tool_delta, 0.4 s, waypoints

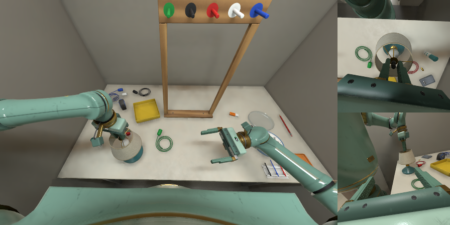R 163 449 170, -99 8 -14, -14 3 99, 110. L -216 457 218, 0 100 -1, -98 0 21, 20. Base. Camera 669, 0 80 61, 100 0 0

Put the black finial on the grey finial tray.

L500500500499500604500
